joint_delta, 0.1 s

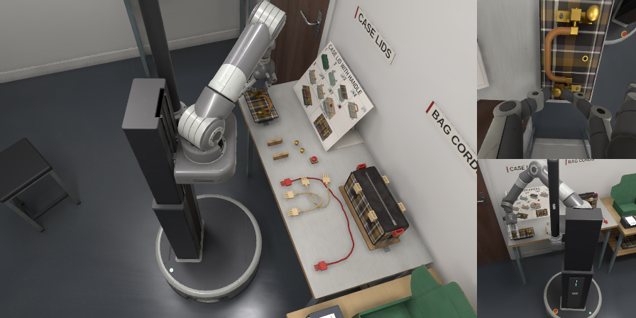R joints -51 57 23 92 -44 44 -117, 280 548 901, 0 0 -100, -96 -28 0, 21, tips 0 -23 175, 30 125 157, 0 21 178, -30 124 157. Torso joints 899. Base. Camera 189 -691 2164, -1 54 -84, 100 1 -1

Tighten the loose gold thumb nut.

R525512537501446514322501t500500500i500500500m500500500r500500500 B500500500
